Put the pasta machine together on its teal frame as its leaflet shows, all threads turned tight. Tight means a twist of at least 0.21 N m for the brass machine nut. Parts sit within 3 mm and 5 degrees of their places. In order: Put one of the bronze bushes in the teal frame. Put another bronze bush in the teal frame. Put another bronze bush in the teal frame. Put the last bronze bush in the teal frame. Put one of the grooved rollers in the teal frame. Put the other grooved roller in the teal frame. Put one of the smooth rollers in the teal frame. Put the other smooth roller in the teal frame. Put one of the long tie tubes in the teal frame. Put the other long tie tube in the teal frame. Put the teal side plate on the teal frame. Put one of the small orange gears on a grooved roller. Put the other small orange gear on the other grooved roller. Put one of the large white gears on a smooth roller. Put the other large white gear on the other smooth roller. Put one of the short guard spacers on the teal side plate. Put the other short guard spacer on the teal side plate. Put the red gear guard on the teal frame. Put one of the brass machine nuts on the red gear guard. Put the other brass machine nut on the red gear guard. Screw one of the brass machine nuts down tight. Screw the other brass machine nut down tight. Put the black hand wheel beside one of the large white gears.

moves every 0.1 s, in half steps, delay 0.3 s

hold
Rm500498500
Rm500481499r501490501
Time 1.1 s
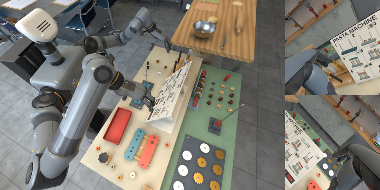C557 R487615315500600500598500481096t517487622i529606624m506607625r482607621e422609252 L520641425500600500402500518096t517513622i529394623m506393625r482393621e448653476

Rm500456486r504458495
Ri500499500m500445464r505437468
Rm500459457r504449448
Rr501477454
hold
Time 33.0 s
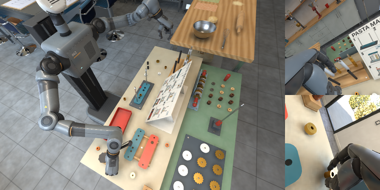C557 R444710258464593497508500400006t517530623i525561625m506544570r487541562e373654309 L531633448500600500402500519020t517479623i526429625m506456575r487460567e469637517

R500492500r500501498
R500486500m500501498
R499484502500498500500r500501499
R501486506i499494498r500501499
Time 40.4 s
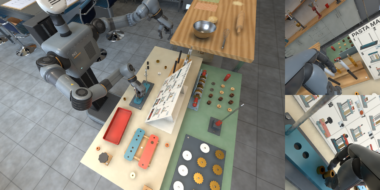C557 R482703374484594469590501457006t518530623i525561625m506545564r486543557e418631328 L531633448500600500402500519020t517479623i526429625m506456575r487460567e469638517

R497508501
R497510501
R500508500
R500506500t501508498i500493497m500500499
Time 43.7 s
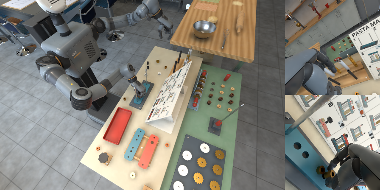C557 R483703374484594469590502457006t516530623i525561625m506545564r486543557e418631328 L531634448500600500402500519020t517479623i526429625m506456575r487460567e469637517

R497506501
R499508502
R499508502
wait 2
R500500500
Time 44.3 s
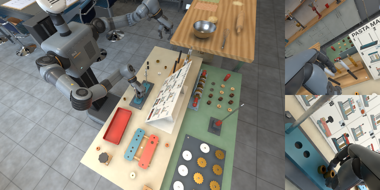C557 R482704374484594469590501457006t516530623i525561625m506545564r486543557e418632328 L531633448500600500402500519020t517479623i526429625m506456575r487460567e469637517

R500496500
R500494500
R500492500
hold
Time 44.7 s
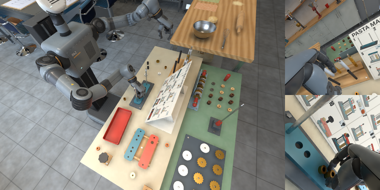C557 R482704374484594469590501457006t516530623i525561625m506545564r486543557e418631328 L531633448500600500402500519020t517479623i526429625m506456575r487460567e469637517

hold
hold
R500504500
R502506501
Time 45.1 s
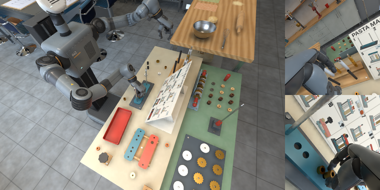C557 R482703374484594469590501457006t516530623i525561625m506545564r486543557e418631328 L531633448500600500402500519020t517479623i526429625m506456575r487460567e469637517

R502508501
R499508502
R499506502
hold
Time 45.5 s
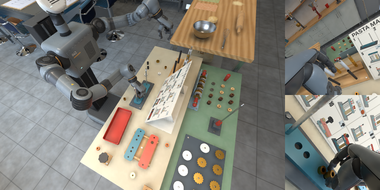C557 R483704374484594469590502457006t516530623i525561625m506545564r486543557e418632328 L531633448500600500402500519020t517479623i526429625m506456575r487460567e469637517

hold
R500500500
R500496500
R500494500
R498492499
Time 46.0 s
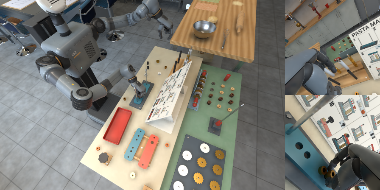C557 R483704375484594469590501457006t516530623i525561625m506545564r486543557e418632328 L531633448500600500402500519020t517479623i526429625m506456575r487460567e469637517

hold
hold
hold
R499502502
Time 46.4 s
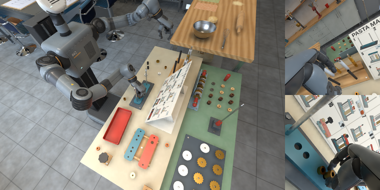C557 R483703374484594469590501457006t516530623i525561625m506545564r486543557e418631328 L531633448500600500402500519020t517479623i526429625m506456575r487460567e469637517

R499506502
R499508502
R500508500
R500506500
hold
